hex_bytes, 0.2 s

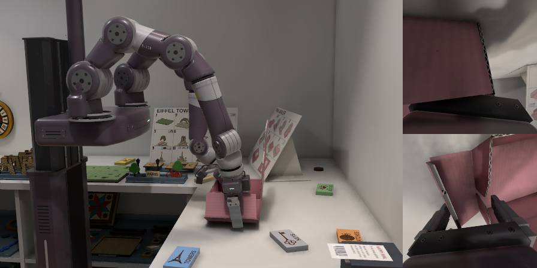R 101 410 1203, 16 96 21, 17 -24 96, 94. L 139 414 1465, 69 72 6, 16 -23 96, 24. Base. Camera 1208, 0 15 99, 100 2 0

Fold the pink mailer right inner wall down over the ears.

7E48C570062980083D000800800800800800800C8C800800800
